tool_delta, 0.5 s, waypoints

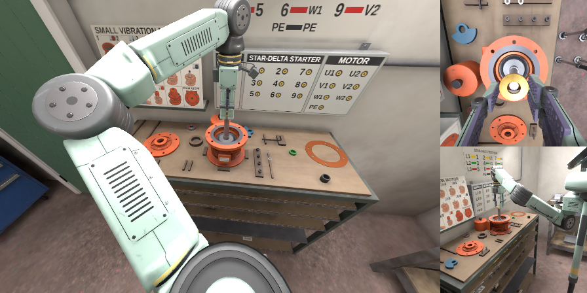R 26 260 462, 0 100 0, -11 0 -99, 44. Base. Head 9 43. Camera 492, 0 68 73, 100 0 0

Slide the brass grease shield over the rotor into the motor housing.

R499500542500500500495 B500500500
